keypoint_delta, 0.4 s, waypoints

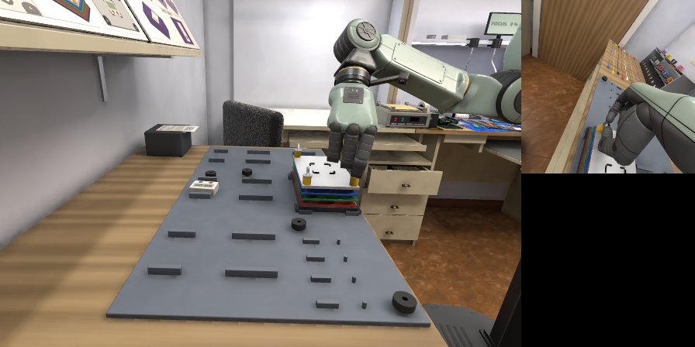R 176 196 521, 0 100 0, -24 0 -97, 2, tips 22 39 129, 25 68 131, 8 53 82, -13 50 73. Base. Camera 281, 1 36 93, 100 -3 0

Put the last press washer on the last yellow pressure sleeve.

R501507501498501495500501504t501504499i501497498m500500500r500500500 B500500500
